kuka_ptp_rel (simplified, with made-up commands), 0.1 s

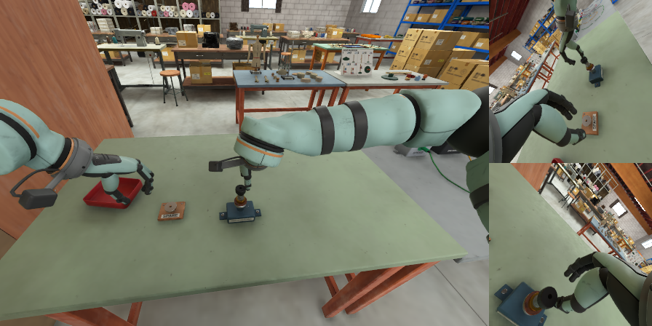R joints 116 53 -91 113 -138 90 -112, 531 -68 112, 0 0 -100, 100 -7 -1, 35, tips 10 13 105, 20 61 105, 5 61 105. L joints 66 72 -28 121 115 -90 39, 476 173 143, 0 0 -100, -64 77 -1, 27, tips 13 -20 105, 20 -60 105, 5 -59 105. Torso joints 177. Base. Camera 197 -12 443, 76 -11 -64, -13 -99 3

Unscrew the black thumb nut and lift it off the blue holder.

R: PTP_REL {A1 0.26, A2 -1.34, A3 0.05, A4 -0.99, A5 0.07, A6 0.27, A7 0.20}
R: GRIP(30.6)
L: PTP_REL {A1 0.02, A2 0.05, A3 0.01, A4 0.11, A5 0.01, A6 0.01, A7 0.09}
L: GRIP(27.2)
